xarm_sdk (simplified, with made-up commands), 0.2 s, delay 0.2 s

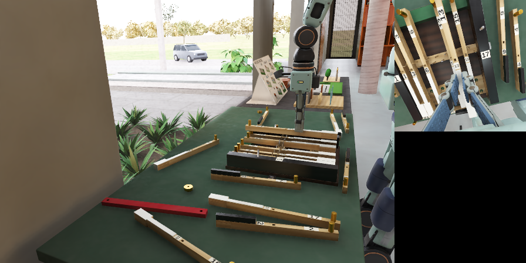R 340 152 93, 0 0 -100, 0 -100 0, 10. Base. Camera 234 1129 405, 42 -85 -32, -90 -43 -5
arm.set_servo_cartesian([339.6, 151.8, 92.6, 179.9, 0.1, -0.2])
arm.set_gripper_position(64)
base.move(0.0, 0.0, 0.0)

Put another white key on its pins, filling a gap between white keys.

arm.set_servo_cartesian([339.3, 151.9, 82.9, 180.1, 0.3, -0.2])
arm.set_gripper_position(0)
base.move(-0.1, 0.0, 0.0)
